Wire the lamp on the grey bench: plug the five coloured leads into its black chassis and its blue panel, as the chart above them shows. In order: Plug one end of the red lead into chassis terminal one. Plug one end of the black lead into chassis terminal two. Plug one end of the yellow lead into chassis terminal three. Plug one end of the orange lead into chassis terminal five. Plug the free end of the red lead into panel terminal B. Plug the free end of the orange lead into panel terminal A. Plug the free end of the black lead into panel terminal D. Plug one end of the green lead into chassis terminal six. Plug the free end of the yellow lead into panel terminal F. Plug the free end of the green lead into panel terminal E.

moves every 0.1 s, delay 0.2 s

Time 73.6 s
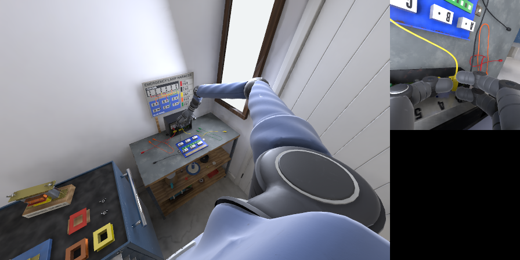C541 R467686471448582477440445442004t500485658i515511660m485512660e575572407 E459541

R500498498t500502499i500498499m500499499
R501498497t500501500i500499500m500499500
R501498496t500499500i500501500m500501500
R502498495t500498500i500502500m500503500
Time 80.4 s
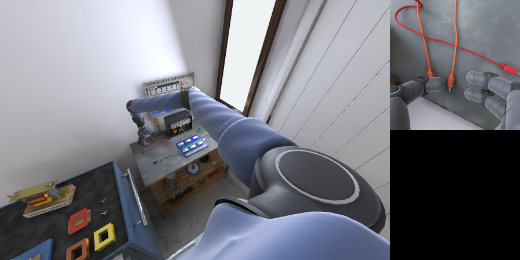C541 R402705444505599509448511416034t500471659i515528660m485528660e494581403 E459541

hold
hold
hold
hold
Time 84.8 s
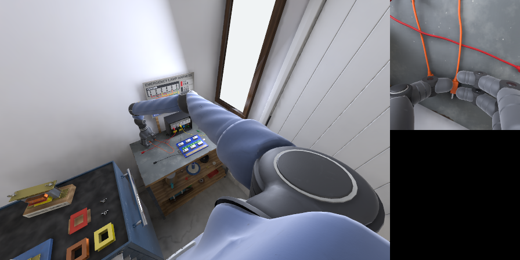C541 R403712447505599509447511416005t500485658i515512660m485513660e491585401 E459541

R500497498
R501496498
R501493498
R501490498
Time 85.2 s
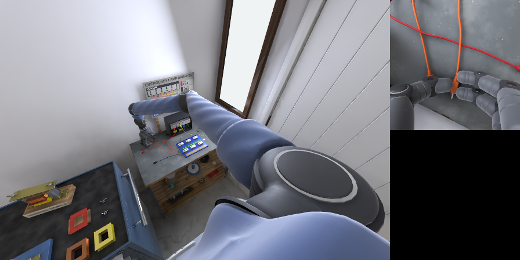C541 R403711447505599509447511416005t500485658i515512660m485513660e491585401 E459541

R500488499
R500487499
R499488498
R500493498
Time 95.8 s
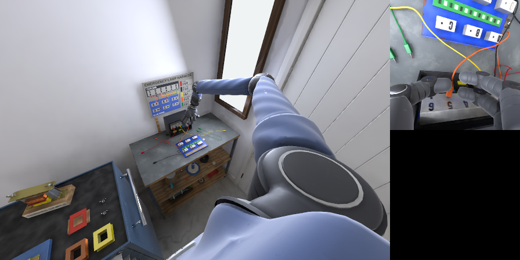C541 R481685475471595493429473435010t500483658i515516660m485516660e578567407 E459541

Rt500498501
hold
hold
Rt500498502
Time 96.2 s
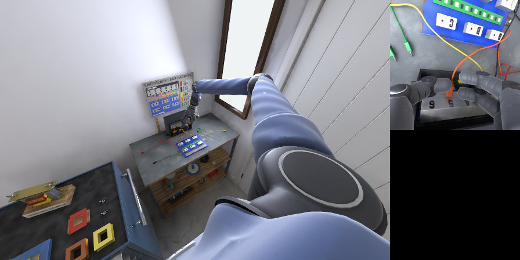C541 R481686476471595493429473435010t500483658i515516660m485516660e577567407 E459541

hold
R497498500
R497498501
hold
R496498502
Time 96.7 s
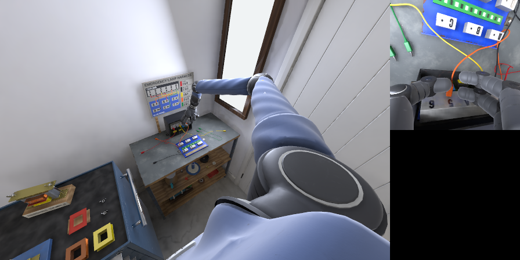C541 R481685476471595493429473435010t500483658i515516660m485516660e577567407 E459541

Rt500498502
R496498502
Rt500497502
R496498502
hold
R497498501t500492502i500504500m500504500
R502497496t500483502i500512500m500512500
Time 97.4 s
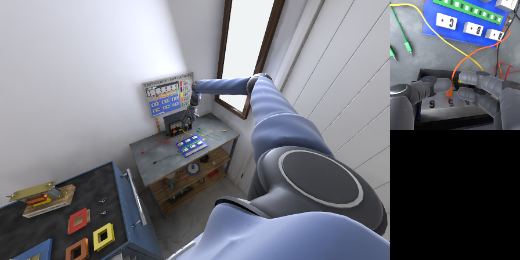C541 R481685477471595493429473435010t500483658i515516660m485516660e577567408 E459541

R509493491501499500500t500481502i500511500
R515482486502498500500t500489501
R513469483504497501500t500500499
R494470476513491501500t500505499
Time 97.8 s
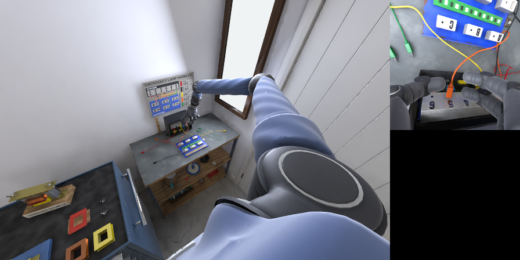C541 R484684474471596494429474434036t500467660i515526660m485526660e584565405 E459541

R472480470521485501500e518493494
R457489468525483500500e508496497
R454494470526483499500
R454498470526483497500
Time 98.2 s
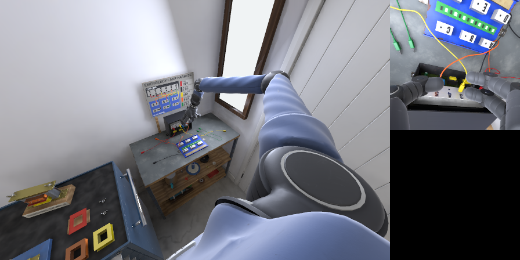C541 R477674465470595511441490420034t500470659i515527660m485528660e592561402 E459541

R453499470525482495500
R450501469522482493500e465505512
R448503468518481490500e453501516
R447504468513481487500
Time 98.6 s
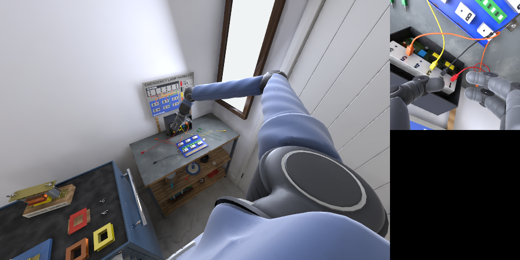C541 R458673453469588537465525410034t500471659i515527660m485528660e584563405 E459541

R447506469508480485500
R447508470503480484500e428498513
R448509471498480483500e423496509
R450509473493480483500e424494505
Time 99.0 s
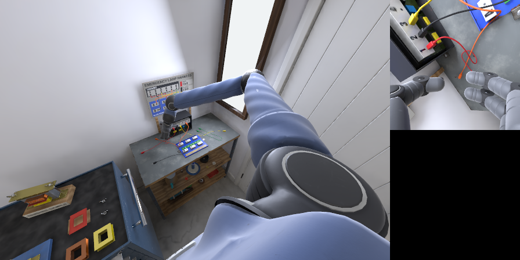C541 R435676441473587542500544410034t500471659i515527660m485528660e556563412 E459541

R452511474489480483500
R455514476487480485500
R456518477486481486500
R460524479487482488500
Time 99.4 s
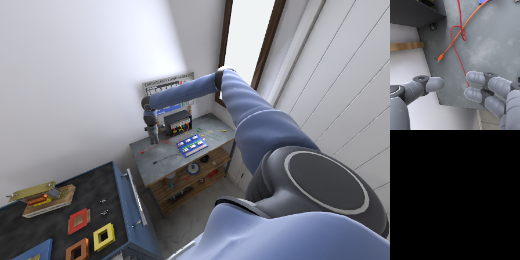C541 R415682429485596525537529412034t500471659i515527660m485528660e525561412 E459541

R465529481488484491500
R476532486491489494500
R485531491495493496500
R493526494497496498500
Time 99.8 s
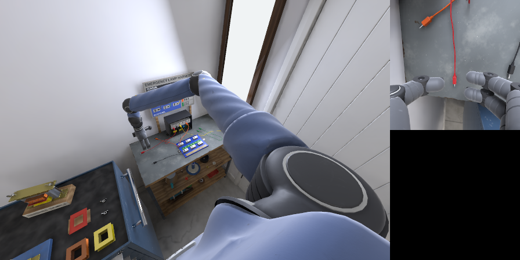C541 R400694421498600504561505421034t500471659i515527660m485528660e499568407 E459541

R496517497e489511494
R499509498
hold
hold
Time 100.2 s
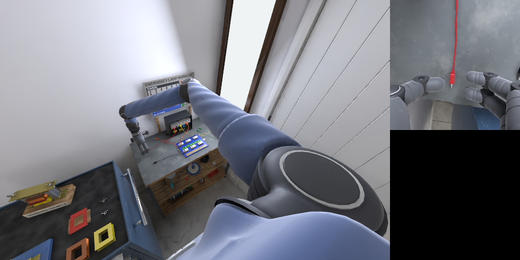C541 R397705419500600500565499424034t500471659i515527660m485528660e493573404 E459541

R500498499
R500499499t500504500i500495500m500495500
R500504501500498500500t500505500
R499509503500496500500i500495500m500495500
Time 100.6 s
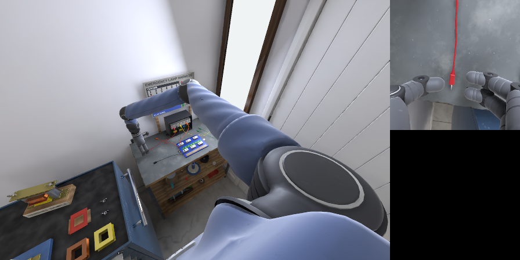C541 R396705419500600500565500424033t500472659i515527660m485527660e493573404 E459541

R499511502t500503500i500495500m500495500
R500510500t500503500m500496500
R501509499
R501507499t500500499i500499499m500499499
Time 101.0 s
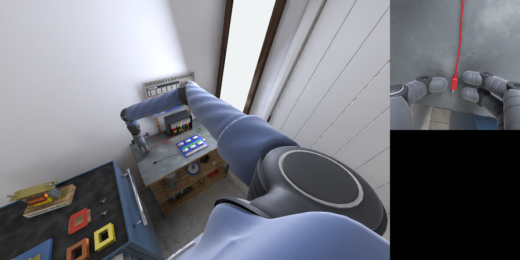C541 R396710420500600500568499426021t500476659i515520660m485521660e492575403 E459541

R500505499t500504497i500495498m500495498
R499503499t500500499i500499499m500499499
Rt500503499i500497499m500497499
Rt500505498i500496499m500496499
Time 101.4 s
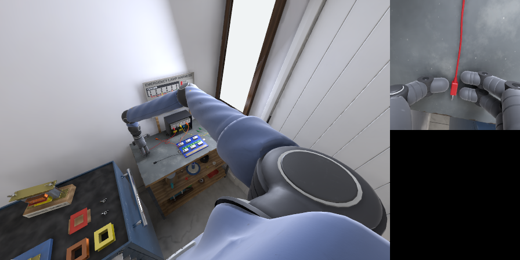C541 R396713421500600500567499426015t500479657i515517658m485517659e491577403 E459541

R500501499
Rt500503499i500498500m500498500
Rt500500501i500501501m500501501
Rt500496503i500502503m500502503
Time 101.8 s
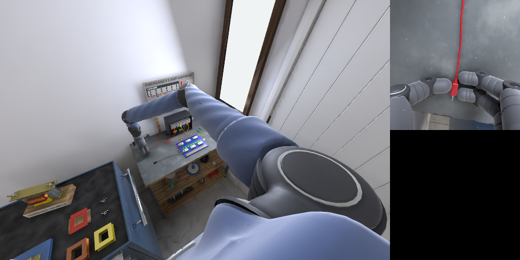C541 R396713421500600500567499426008t500484655i515514657m485514657e491577403 E459541

Rt500497502m500501502
Rt500499501i500500501m500499501
R500500498t500501501i500499501
hold
R500499499i500499501m500499501
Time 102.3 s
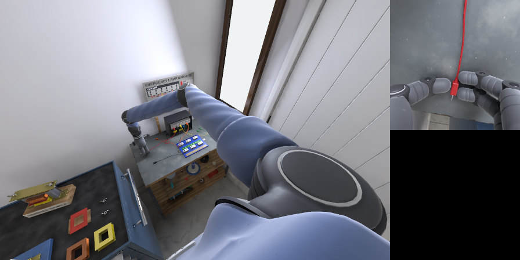C541 R396713421500600500567500426009t500482657i515514658m485514658e491577403 E459541

Rt500501500
Rt500502500i500499500m500498500
R500498498
Ri500498500
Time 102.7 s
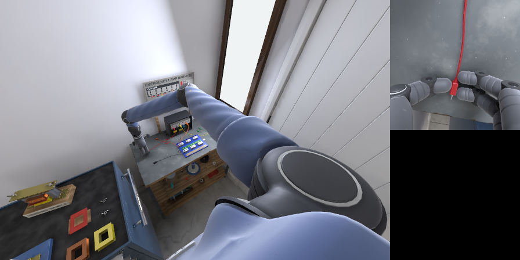C541 R396712421500600500567500426007t500483657i515513659m485513659e491577403 E459541

R500498499
R500497499m500498500
Rt500502500
R500497498i500498500
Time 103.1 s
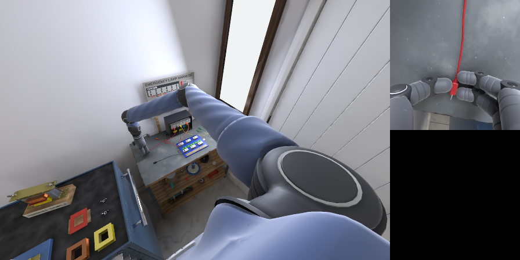C541 R396712420500600500567500426006t500484658i515513659m485513659e491577403 E459541

R500496498
R500494499t500502499m500497499
R500491499i500498499
R501489499
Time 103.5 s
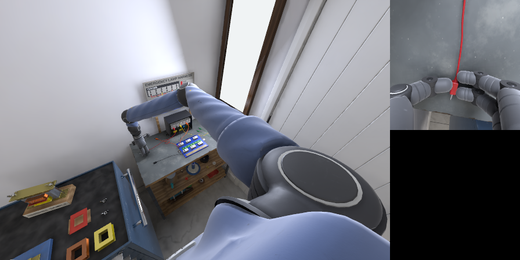C541 R396711420500600500567500426005t500484658i515512660m485513660e491576403 E459541

R501488499
R500488498
R500491498
hold
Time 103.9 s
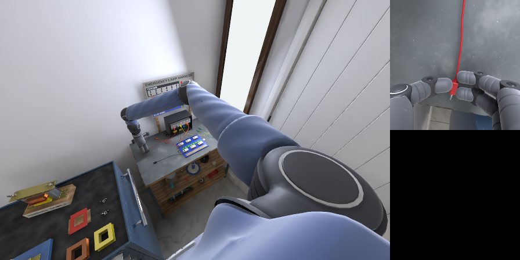C541 R396707420500600500567500426005t500484658i515512660m485512660e493574404 E459541

hold
hold
R500490499501501500500
R502479499501503501500
R508469500502510503500
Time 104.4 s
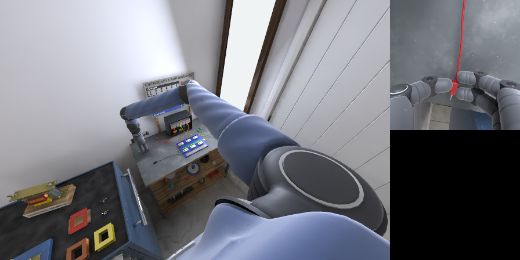C541 R396706420500600500567500426005t500484658i515512660m485512660e493573404 E459541

R515465501504518505500e532487512
R523465502505527508500e547489513
R528467503505534511500e558495513
R530471505504538513500e561501510
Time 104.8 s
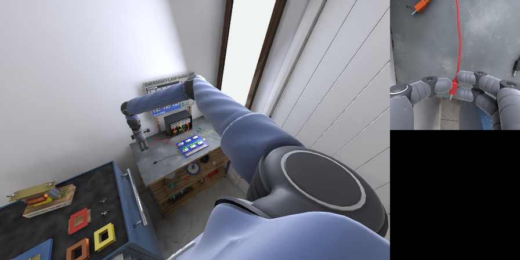C541 R400692421495600506551508415005t500484658i515512660m485512660e508565409 E459541

R531479503503538514500e561507507
R530480504502538516500e561507504
R531485504500538518500e563510501
R531485505499537520500
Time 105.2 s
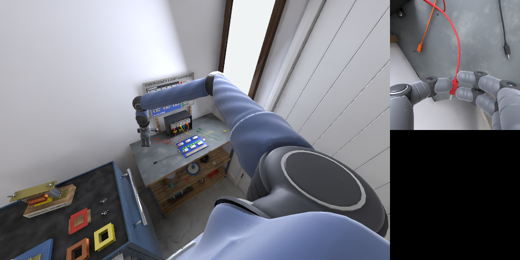C541 R413682424482596519496518402005t500484658i515512660m485512660e534567413 E459541

R532487504498537521500
R531489504497536522500
R531490504496534523500e560513488
R532491504494533525500e565510485
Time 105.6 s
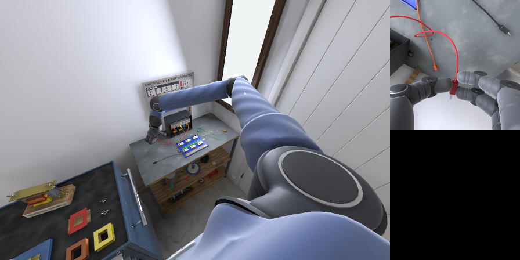C541 R425675426468589532440507420005t500484658i515512660m485512660e560572411 E459541

R532491504493533527500e564511481
R532492504492532528500e563511478
R532494504492530529500e561508476
R532495505491528530500
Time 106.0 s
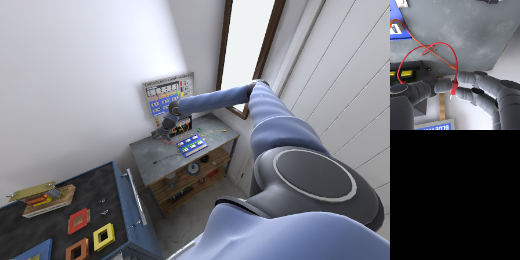C541 R438671429456578544412473461005t500484658i515512660m485512660e586576404 E459541

R532495505490527531500
R531496505489525532500
R531497505488523534500
R532498505487522535500
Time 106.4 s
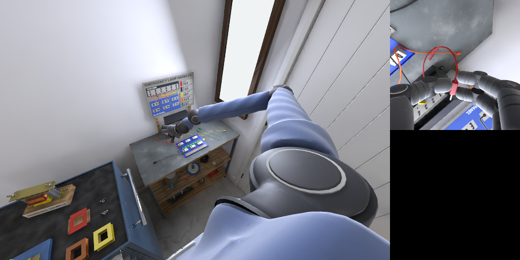C541 R451669432446564554425433505005t500484658i515512660m485512660e607578393 E459541

R533499504486520535500
R532500505486518536500
R531501505486517536500e515503488
R531503505485515537500
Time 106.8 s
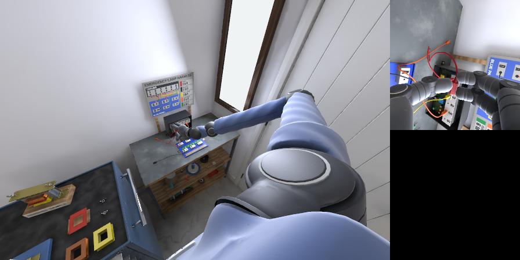C541 R464668434437548562473412540005t500484658i515512660m485512660e621578384 E459541

R530503505485513538500
R532505505484511538500
R531507505484509538500
R529511505483507538500
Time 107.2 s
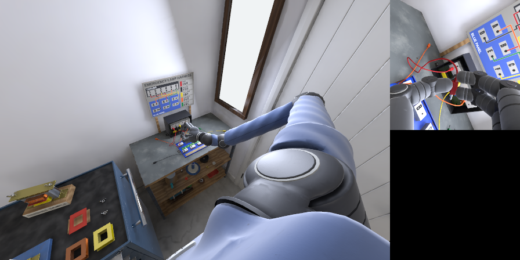C541 R477668437431528567530427561005t500484658i515512659m485512660e626580380 E459541

R526516506484506536500
R516528508489504527500e481534505
R503540509494502517500e473541508
R491539512498501509500e472539508
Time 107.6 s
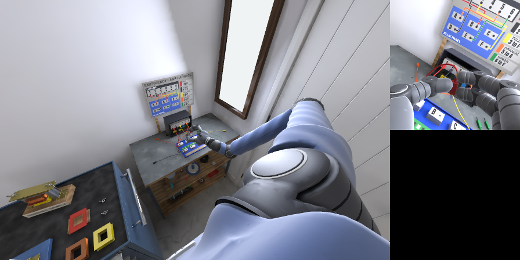C541 R489673441429509570565470570005t500484658i515512659m485512660e623589380 E459541

R485531514
R485520512
R488511509500500499500
R493504504
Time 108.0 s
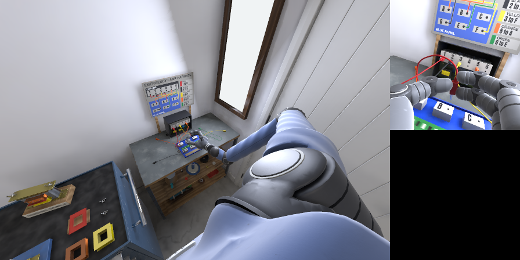C541 R486688447429503570569481570005t500484658i515512659m485512660e613602382 E459541

hold
hold
hold
R504508499
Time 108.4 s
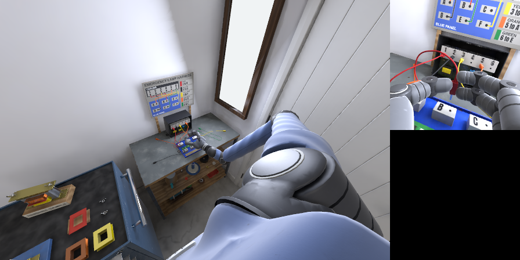C541 R483690449429504570568481570005t500484658i515512659m485512660e612603383 E459541

R506516499
R504514500
R500507501
R498503501
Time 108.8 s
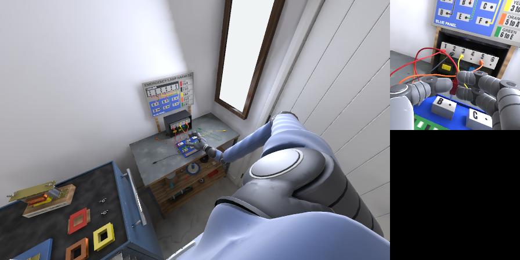C541 R485695449429504570568481570005t500484658i515512659m485512660e611606382 E459541

R497501501
R498501501
R499501501
R500501499
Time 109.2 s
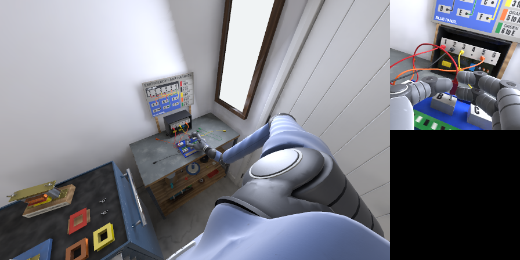C541 R484697450429504570568481570005t500484658i515512659m485512660e609608382 E459541

R501501498
R501502497499500500500
R501502497497501499500
R501503497497501499500i500499500m500498499
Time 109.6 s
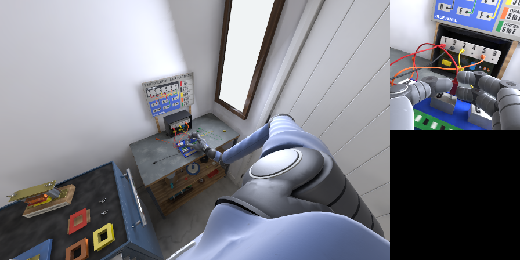C541 R484698450429504570568481570005t500484658i515512659m485512660e609608382 E459541

R502503498497500499500
R501504498496500499500i500498500e500496502
R501503498497500499500t500503499m500497499e499495503
R500502498498500499500
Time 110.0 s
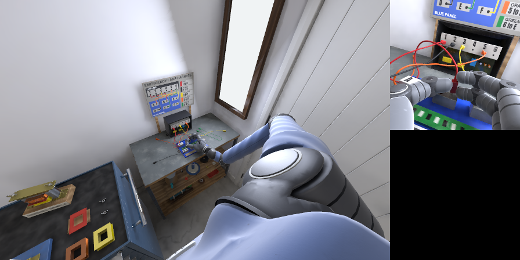C541 R485700450429508570569483571005t500484658i515512660m485512660e610606383 E459541

R500500498
hold
hold
R500498499t500502499m500498499
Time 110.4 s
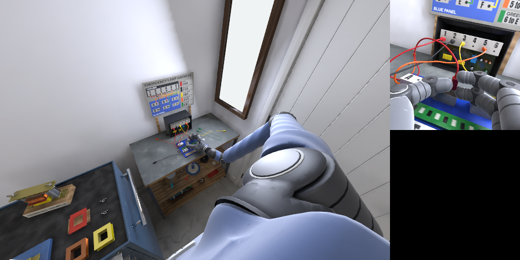C541 R485701450430511570569485571004t500485658i515512660m485512660e610605383 E459541

R500496499t500501500i500499500m500499500
Rt500499500i500501500m500501500
R499494498t500498500i500502500m500503500
R499488498t500497500i500503500m500504500
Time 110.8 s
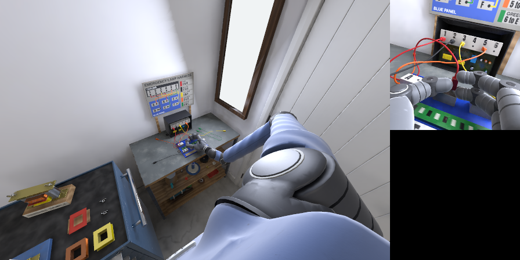C541 R485701450430511570569485571005t500484659i515512660m485511660e611605383 E459541

R500482499t500498500
R500483499i500503500m500503500
R500488499t500501500
R502493500m500501500
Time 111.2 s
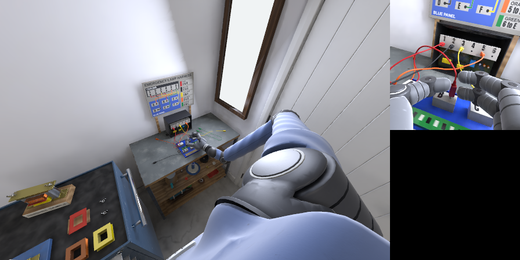C541 R485695450430511570569484571010t500482659i515515660m485515660e613601383 E459541

R504497501
R503501500
R501503499
R500505499
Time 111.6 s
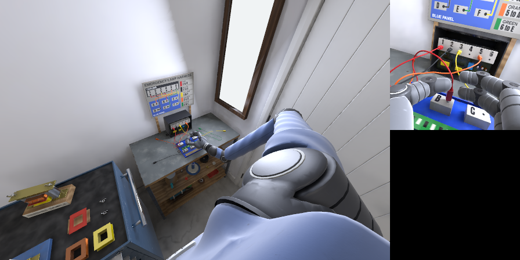C541 R486694450430511570569484571011t500483659i515516660m485516660e614600383 E459541

R500505499
R500505499
R500505499
R500506498
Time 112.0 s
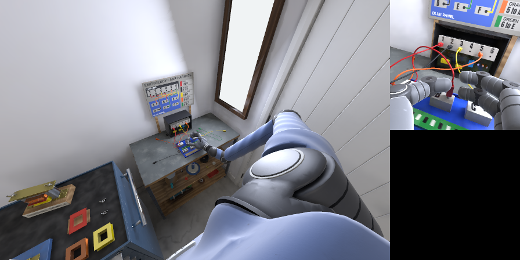C541 R486697450429510570569485571011t500483659i515516660m485516660e613602383 E459541

Rt500499500
R500503499
hold
Rt500499501
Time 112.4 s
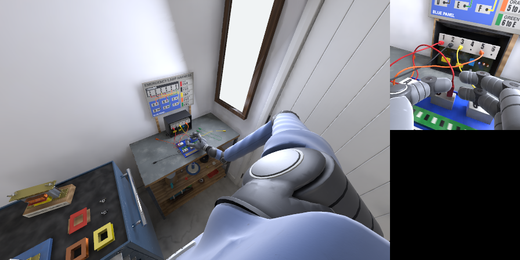C541 R486698450429510570569485571010t500483658i515516660m485516660e612603383 E459541

hold
R501500499t500494501i500505500m500504500
R501494497t500485502i500511500m500511500
R502486493t500483502
R509479485t500490501
R517474477501500499500t500500499e518479495
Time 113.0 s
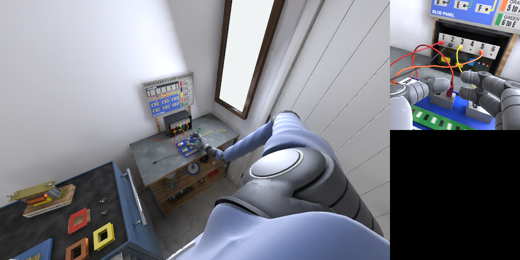C541 R486697450430511570569485571026t500474659i515522660m485522660e614601382 E459541

R514464479503499494500e522468495
R503456485506498487500e524460495
R491463490510495476500
R483476491514493467500t500501500
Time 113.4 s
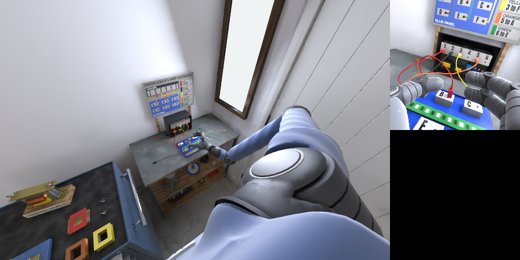C541 R491684442430514570567478571034t500470659i515527660m485527660e623589380 E459541

R480485492515490464500
R479489492514488463500
R479492492513485463500
R478493492512484464500
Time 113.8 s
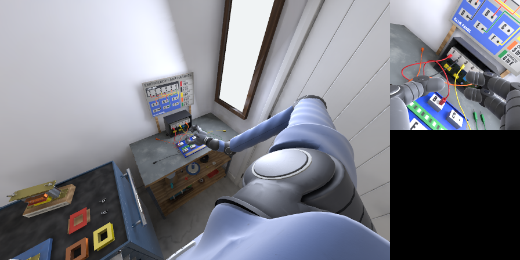C541 R484676438433532567539438568033t500471658i515527660m485527660e627578379 E459541

R478494493511482464500
R476495494511480465500
R475496497510478466500e479495517
R473497499508476467500
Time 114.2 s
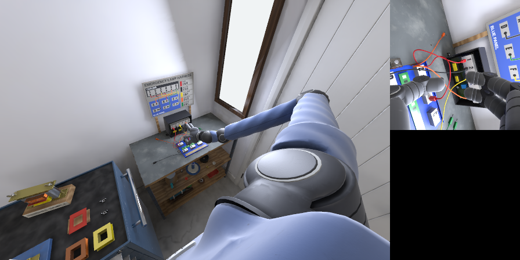C541 R475674436440553560483419556033t500472658i515527660m485527660e624575382 E459541

R471498502507475468500
R470501503507474469500
R469502504506472470500
R468502506504471471500e441499531
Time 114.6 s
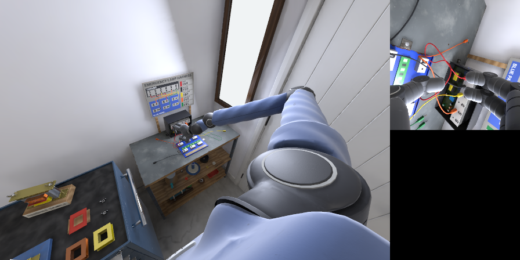C541 R464675436450571549431433528033t500472658i515527660m485527660e610575392 E459541

R466503509503470472500e435496531
R464504511502469474500
R464507511501469476500
R463507513500468477500
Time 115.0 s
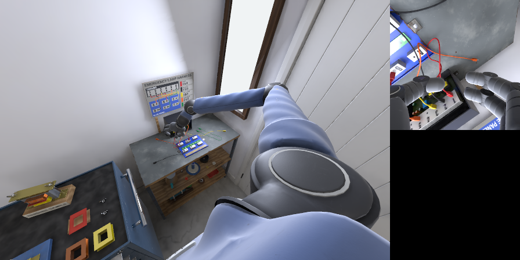C541 R451678439463586536407466485033t500472658i515527660m485527660e585575404 E459541

R462509514498467479500e423492518
R462510515497467481500
R463513515496467483500
R465516514496468484500
